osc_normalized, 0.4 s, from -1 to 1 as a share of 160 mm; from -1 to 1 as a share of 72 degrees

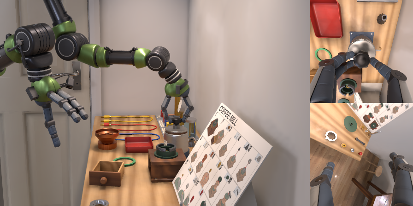R 448 -369 254, 59 -25 -77, 64 -45 63, 126, tips 0 -75 146, 12 74 147, -12 74 147. L 635 189 146, 0 0 -100, 97 23 0, 34, tips 0 28 145, 12 -24 147, -12 -22 147. Base. Camera 863 -1295 551, -20 95 -22, 98 21 1

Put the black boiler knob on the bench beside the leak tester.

[0.000, 0.000, 0.000, 0.000, 0.000, 0.000, -1.00, 0.000, 0.000, 0.000, 0.000, 0.000, 0.000, 0.000, 0.000, 0.000, -0.001, -0.003, 0.000, 0.000, 0.001, 0.211, 0.71, 0.000, -0.007, -0.001, 0.000, 0.011, -0.003, 0.000, 0.008, -0.002, 0.000, 0.000, 0.000]
